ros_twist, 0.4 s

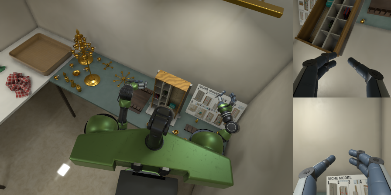R 562 -466 1310, 97 -24 8, -24 -97 -9, 33, tips 0 -25 145, 12 24 147, -12 24 147. L 609 108 1239, 70 -61 -38, 52 79 -31, 27, tips 0 23 146, 12 -21 147, -12 -21 147. Base. Camera -217 35 2276, 56 2 -83, 14 -99 6

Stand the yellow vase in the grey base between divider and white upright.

right_twist: {linear: {x: 0.043, y: 0.057, z: -0.164}, angular: {x: -1.03, y: 0.33, z: 0.24}}
right_gripper: {position: 0.033}
right_thumb: {thumb_x: 0.000, thumb_y: 0.000, thumb_z: 0.000}
right_index: {index_x: 0.000, index_y: 0.000, index_z: 0.000}
right_middle: {middle_x: 0.000, middle_y: 0.000, middle_z: 0.000}
left_twist: {linear: {x: 0.003, y: 0.026, z: 0.029}, angular: {x: -0.09, y: -0.09, z: -0.01}}
left_gripper: {position: 0.027}
left_thumb: {thumb_x: 0.000, thumb_y: 0.000, thumb_z: 0.000}
left_index: {index_x: 0.000, index_y: 0.000, index_z: 0.000}
left_middle: {middle_x: 0.000, middle_y: 0.000, middle_z: 0.000}
cmd_vel: {linear: {x: 0.000, y: 0.000}, angular: {z: 0.000}}
